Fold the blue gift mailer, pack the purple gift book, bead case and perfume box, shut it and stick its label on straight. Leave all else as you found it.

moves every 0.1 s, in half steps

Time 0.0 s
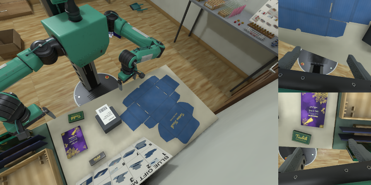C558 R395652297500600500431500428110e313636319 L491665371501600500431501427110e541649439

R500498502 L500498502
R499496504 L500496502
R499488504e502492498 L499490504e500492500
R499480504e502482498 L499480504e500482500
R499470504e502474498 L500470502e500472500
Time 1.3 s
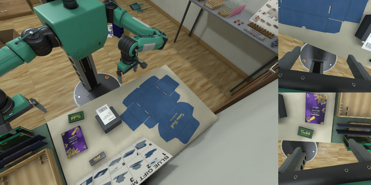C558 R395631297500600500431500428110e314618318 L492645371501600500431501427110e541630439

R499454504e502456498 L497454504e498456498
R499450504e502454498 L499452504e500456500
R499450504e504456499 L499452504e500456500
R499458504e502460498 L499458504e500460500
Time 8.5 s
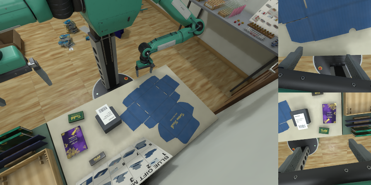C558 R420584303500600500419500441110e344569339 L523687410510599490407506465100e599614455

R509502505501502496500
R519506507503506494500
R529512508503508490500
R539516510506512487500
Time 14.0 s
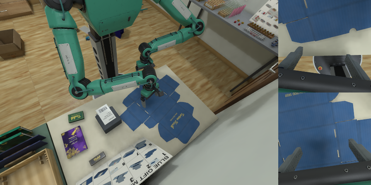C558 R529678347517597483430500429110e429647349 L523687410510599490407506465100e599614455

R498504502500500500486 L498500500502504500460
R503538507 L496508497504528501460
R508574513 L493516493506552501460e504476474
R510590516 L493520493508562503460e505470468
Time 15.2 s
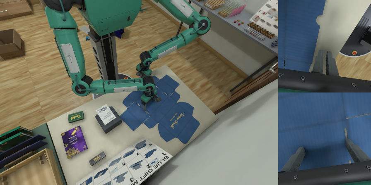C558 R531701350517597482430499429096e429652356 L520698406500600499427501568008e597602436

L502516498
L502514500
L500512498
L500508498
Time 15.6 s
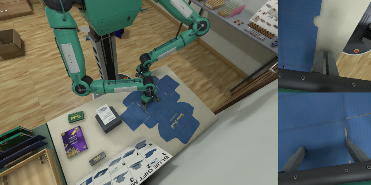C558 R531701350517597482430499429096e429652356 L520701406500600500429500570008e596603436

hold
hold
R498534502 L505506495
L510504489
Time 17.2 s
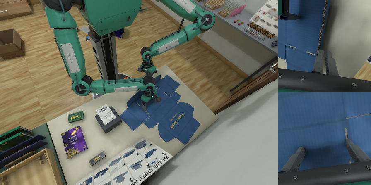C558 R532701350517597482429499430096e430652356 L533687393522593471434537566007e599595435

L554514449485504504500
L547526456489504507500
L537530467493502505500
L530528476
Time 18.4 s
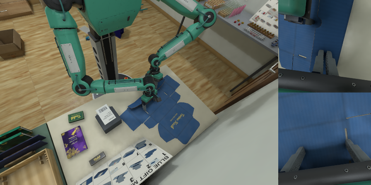C558 R532701350517597482429499430096e430652356 L543693382517591463435539565007e602594441

hold
hold
L507466507505492505500e513470508
L512430518510482514500e523444521
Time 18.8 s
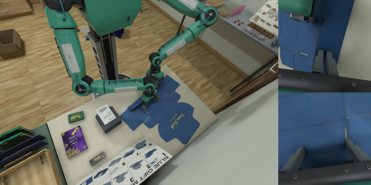C558 R532701350517597482429499430096e430652356 L544690383516592465433537565007e603591442

L527424522511464520500e529444540
L545436525513448524500e529454555
L558460520513440522500
L567482514511436520500
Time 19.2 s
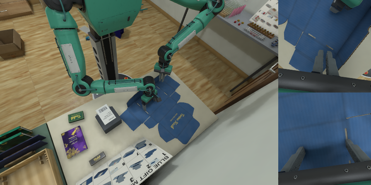C558 R532701350517597482429499430096e430652356 L554676388511597479408517534008e610582452

L572500508510434518500
L574508505508434517500
L577516501508434515500e507504535
L580524493508434513500e503508523
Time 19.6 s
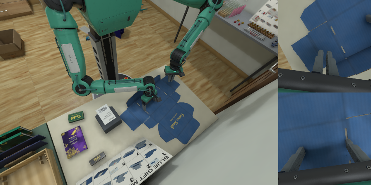C558 R532701350517597482429499430096e430652356 L568678389507599489401506492008e612582463

L581534483508434511500e499516508
L582542477509434509500e495526495
L581550473509438507500e492528485
L575552472507442507500e489532478
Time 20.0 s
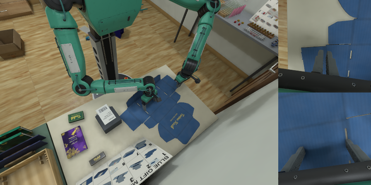C558 R532701350517597482429499430096e430652356 L586687384502600498416500446008e611587462

L551558481503460505500e487536478
L523560491502480502500e487534480
L507548495
L500530498
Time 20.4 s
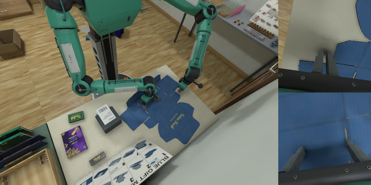C558 R532701350517597482429499430096e430652356 L593699381499600500429500430008e609594458

L498520500
L500514500
L500510500
hold
hold
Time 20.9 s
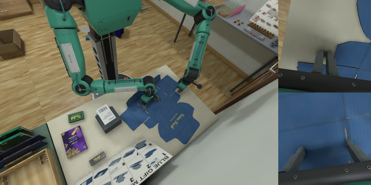C558 R532701350517597481429499430096e430652356 L593701381500600500429500430008e608595458

L497508493
L492506489
L488504484
L486500482
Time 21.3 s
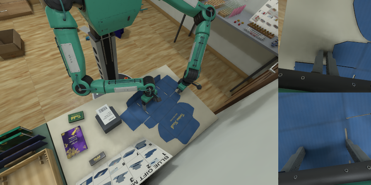C558 R532701350517597482429499430096e430652356 L592701380500600500429500430008e608596456

L490494488
L493484493
L493474493
L491466491
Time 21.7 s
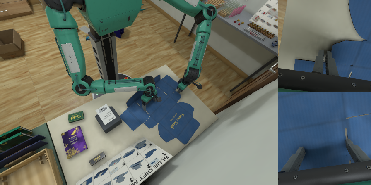C558 R532701350517597482429499430096e430652356 L591698379500600500429500430007e608595456

L486464486495500503500
L480464481493500507500
L472466472486500514500e506490513
L461474460479500521500e504500515
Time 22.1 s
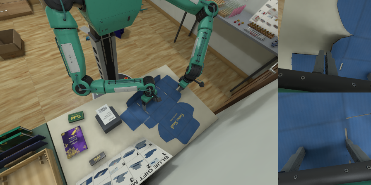C558 R532701350517597482429499430096e430652356 L588689376493600494429491430005e609592458

L451488450479500519500e496512497
L447504448488502512500
L452510451497500504500
L458518456503500496500
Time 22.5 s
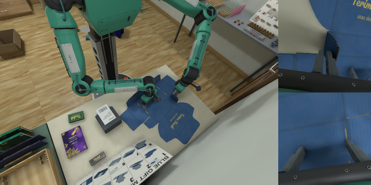C558 R532701350517597482429499430096e430652356 L578690366486598487430481431008e607595454

L463526464505500495500
L470532471507500493500
L479532479507500493500
L484530484505500495500
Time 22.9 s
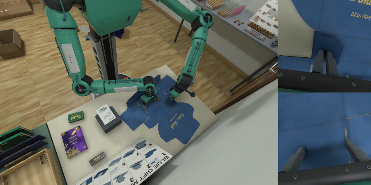C558 R532701350517597482429499430096e430652356 L571697359492599492429488430008e602599443

L493520493503500496500e489506480
Le495498489
hold
hold
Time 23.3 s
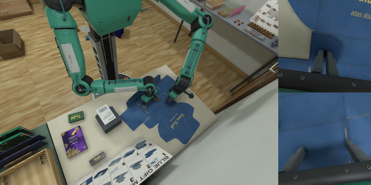C558 R532701350517597482429499430096e430652356 L570698359493599492429490430008e600599440

hold
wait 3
L502502498
hold
hold
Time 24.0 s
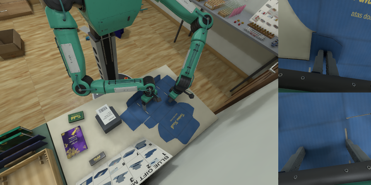C558 R532701350517597482429499430096e430652356 L571698359493599492429490430008e600599440

hold
L498494498505500497540
L501486494507500493540
L503478492509500491540
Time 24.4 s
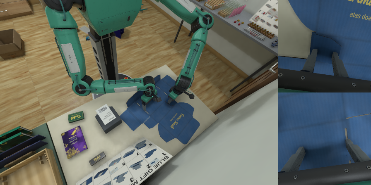C558 R532701350517597482429499430096e430652356 L571696358496600496429494430045e600598438

L507474495507500493537
L516470502505500495500
L525472512505500497500
L535480521
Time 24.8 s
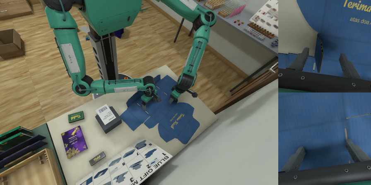C558 R532701350517597482429499430096e430652356 L575690359500600500429500430072e601594438

L538490528
L525496520
hold
hold
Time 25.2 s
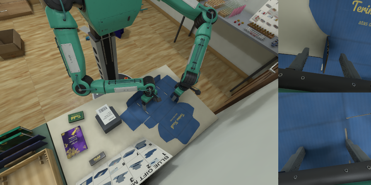C558 R532701350517597482429499430096e430652356 L579689363500600500429499430072e603593442

hold
hold
L500502500500500500460
L500502500500500500460
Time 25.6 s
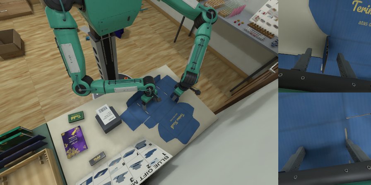C558 R532701350517597482429499430096e430652356 L579689363500600500429500430049e603593442

L500500500500500500460
L500500500500500500462
Le499494492
hold
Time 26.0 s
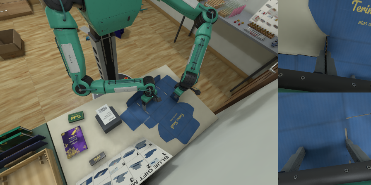C558 R532701350517597482429499430096e430652356 L579689363500600499429499430002e603592442

hold
hold
L492490513492500489500
L480482527483500479500
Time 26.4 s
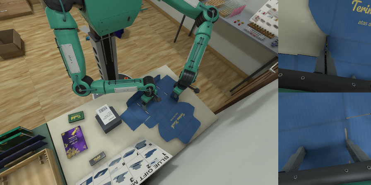C558 R532701350517597482429499429096e430652356 L579689363503600496429500430002e604591443

L469480536481502479500
L462484537482502481500
L458492536482502481500
L456500536482504481500
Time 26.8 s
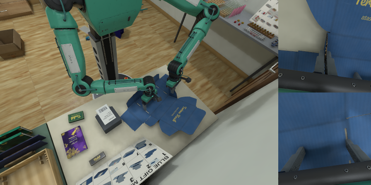C558 R532701351517597483431499427096e429652356 L573686371524594476430500428003e607590450

L454510536486504484500e497518506
L454522538492504489500
L456536536497504495500
L461546533502504500500
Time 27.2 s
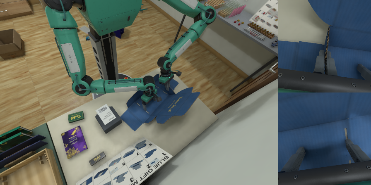C558 R532701351517597482431499427096e430652356 L566689378533589467430499429003e606595452

L475552521
L489554508
L498552502e491520493
L503548496e493514493
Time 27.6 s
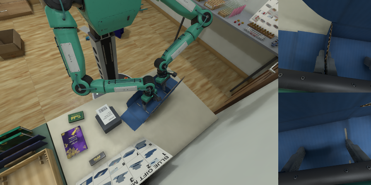C558 R532701351518597482431499428096e430652356 L562696381532589468429500429002e605600452

L505544495
L507540495
L507532495
hold
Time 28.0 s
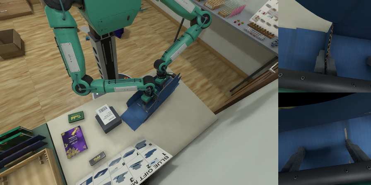C558 R532701351518597481430499429096e430652356 L562698381532589468429500430002e604602451

hold
R488506496504500501474
R480480495 L507528495502502502500
R471460480504498499500
R463450464503496494500e452482465
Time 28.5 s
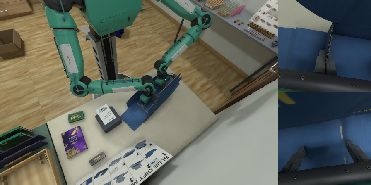C558 R528697349518597484431501428096e426651354 L563698380531589468429500430002e604602451

R449468446505496491500
R439486429506496489500
R437494420506496487500
R437494418508496487500
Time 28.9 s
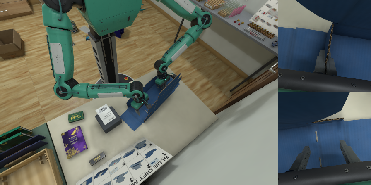C558 R516692335527596488433509426070e409647347 L563698380531589468429500430002e604602451

R437494418508496487500
R443496419506496487500
R473500419504496484500
R511502421505496482500
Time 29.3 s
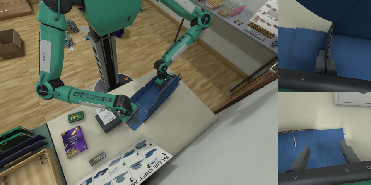C558 R505691317537593494437520425070e395641344 L563698380532589468429500430002e604602451

R544504434502496484500
R559506456502496486500
R551508495
R530508529498500498500
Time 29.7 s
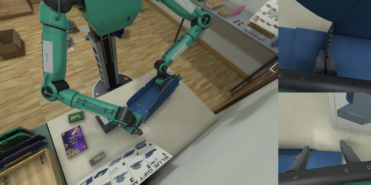C558 R514693308546589497442527424070e402641342 L563698380532589468429500430002e604602451

R502504545494502501500e490508511
R480502552491504505500
R481500560489506507500
R486498557487506508500
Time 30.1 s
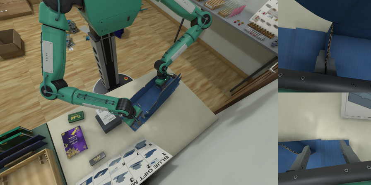C558 R512693317544589490439521424070e398643345 L563698380532589469429500430002e604602451

R494498554484508510500
R505496553484508512500
R517496553484508510500
R525496548483508508500
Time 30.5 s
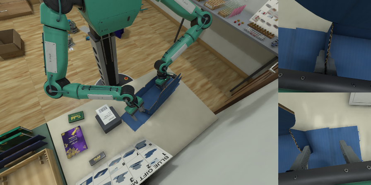C558 R513692329536590477434507426070e401647349 L563698380532589468429500430002e604602451

R534496543482506501500
R548500543485504494500 L502524500
R556502532487502490500
R556500518490500488500
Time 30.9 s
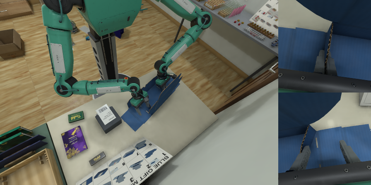C558 R521691336537586464431500428070e409652355 L563699380532589468429500429003e604602451

R546498505491500491500
R535500497493500493500
R521500497
hold
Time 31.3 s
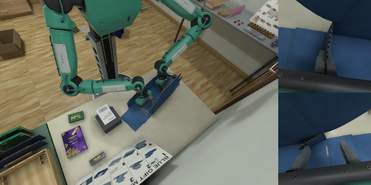C558 R529691336541582460431500428070e414653357 L563699380532589468429500429002e604602451

hold
hold
R500500498
R501498504500500500460
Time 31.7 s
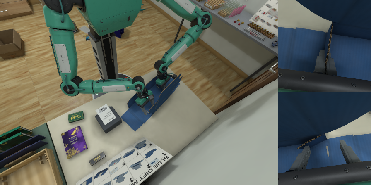C558 R529691336541582460431500428070e414653357 L563699380532589468429500429002e604602451

R504488529504500503460e510500499
R502474555507500507460
R482454558512498514473
R456444550519498521500
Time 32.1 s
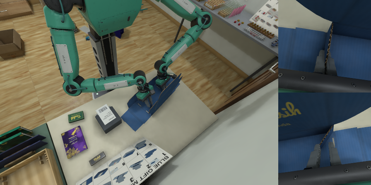C558 R528685345537586465431500428009e417654357 L563699380532589468429500429002e604602451

R426452536521500523500
R403468527521500521500
R390486521518500519500
R388498518514500516500
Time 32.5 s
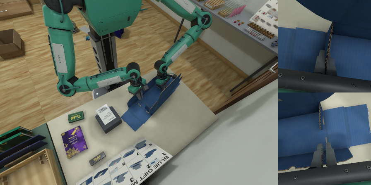C558 R510677352524595478431500428008e408652356 L563699380532589468429500429002e604602451

R393512517514500516500
R405528515512500514500e421486501
R435554505508500511500
R472572498507500509500
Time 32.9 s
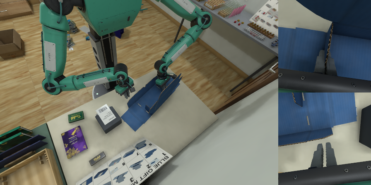C558 R491681355516598485431500428008e392650357 L563699380532589468429501429002e604602451

R504566486507500507500
R526548475505500505500
R537522465503500505500
R542504464
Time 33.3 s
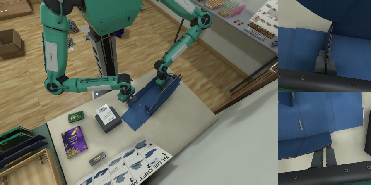C558 R493694351511599490431500427008e396651357 L563699380532589468429501429002e604602451

R545490468502500502500
R551486479
R555484496
R555486510500500500500
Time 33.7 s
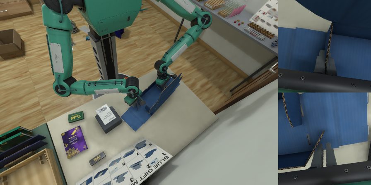C558 R505692346509599491431500427007e408652354 L563699380532589468429500429002e604602452

R553488524
R546492535
R536496548
R525502554502500500500
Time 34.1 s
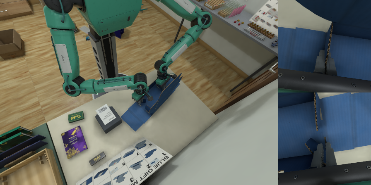C558 R515690352509599491431500427007e418653357 L563699380532589468429500429002e604602452

R511508550
R500510542
R492512539
R491510533e495506509
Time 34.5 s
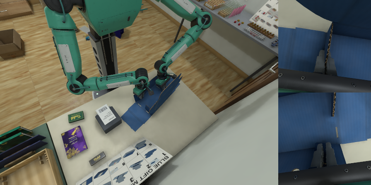C558 R516692361509599492431500427007e420656361 L563699380532589468429501429002e604602451

R495506520
R499502506
hold
hold
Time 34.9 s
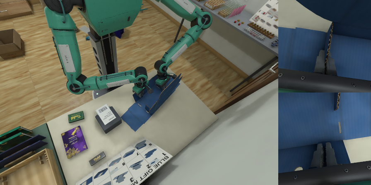C558 R515693365509599492431500427008e419656362 L563699380532589468429500429002e604602451

hold
hold
R500502498
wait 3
R505500495502500502540
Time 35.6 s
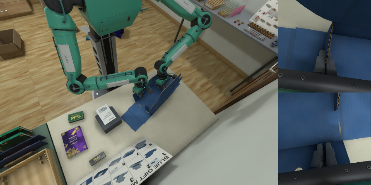C558 R515693365509599492431500427008e419656362 L563699380532589468429500429002e604602451

R510502489503500505540
R512502488503500505540
R512502490504500503540
R508500485500500500535
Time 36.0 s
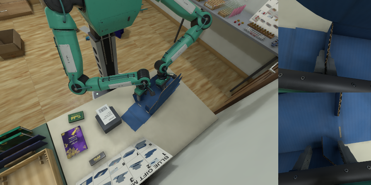C558 R517694362506600495431500427072e423656361 L563699380532589468429500429002e604602451

R505500480495500495500
R503500468486502486500
R500502456477502477500
R493510449469500465500
